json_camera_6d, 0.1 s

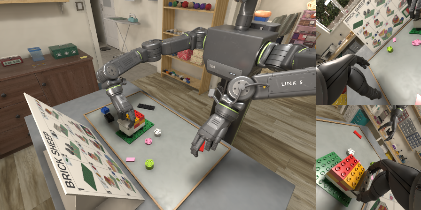R -135 65 658, -12 87 48, 77 38 -51, 59, tips 12 2 104, 20 73 106, 5 73 105, -9 35 47, -18 35 43. L 145 129 501, -1 81 59, 77 -37 52, 72, tips 13 3 104, 20 -82 105, 5 -81 105, -9 -34 55, -18 -33 50. Base. Camera 535, 1 -81 -59
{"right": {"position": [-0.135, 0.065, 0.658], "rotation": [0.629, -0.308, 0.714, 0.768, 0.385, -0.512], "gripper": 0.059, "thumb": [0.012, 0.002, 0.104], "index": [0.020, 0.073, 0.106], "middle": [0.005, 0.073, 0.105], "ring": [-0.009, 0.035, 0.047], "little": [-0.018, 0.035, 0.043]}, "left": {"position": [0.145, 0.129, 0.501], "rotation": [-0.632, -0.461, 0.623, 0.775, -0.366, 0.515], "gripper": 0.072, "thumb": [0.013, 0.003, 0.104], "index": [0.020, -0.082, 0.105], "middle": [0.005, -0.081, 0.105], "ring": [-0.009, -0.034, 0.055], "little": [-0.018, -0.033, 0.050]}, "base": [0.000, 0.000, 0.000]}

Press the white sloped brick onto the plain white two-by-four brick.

{"right": {"position": [-0.132, 0.065, 0.661], "rotation": [0.630, -0.307, 0.714, 0.768, 0.385, -0.512], "gripper": 0.044, "thumb": [0.013, 0.020, 0.104], "index": [0.019, 0.065, 0.106], "middle": [0.005, 0.064, 0.104], "ring": [-0.009, 0.036, 0.047], "little": [-0.018, 0.035, 0.043]}, "left": {"position": [0.145, 0.129, 0.501], "rotation": [-0.633, -0.460, 0.622, 0.774, -0.367, 0.516], "gripper": 0.072, "thumb": [0.013, 0.003, 0.104], "index": [0.020, -0.082, 0.105], "middle": [0.005, -0.082, 0.105], "ring": [-0.009, -0.034, 0.055], "little": [-0.018, -0.033, 0.049]}, "base": [0.000, 0.000, 0.000]}
